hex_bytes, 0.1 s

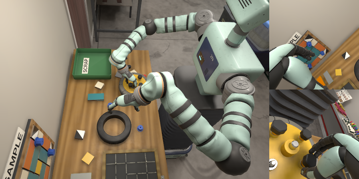R 53 891 642, 0 100 1, 81 1 -58, 32, tips 13 17 104, 20 62 106, 5 61 105. L 14 588 305, 0 100 0, 100 0 7, 81, tips 13 10 103, 20 -89 104, 5 -89 105. Base. Camera 1898, 7 83 56, 100 -9 0

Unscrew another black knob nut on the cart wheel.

7FD7FD8047FD7F8AA29978008008008008008008008008008048047FD800800800000800800800800800800800800800800800800
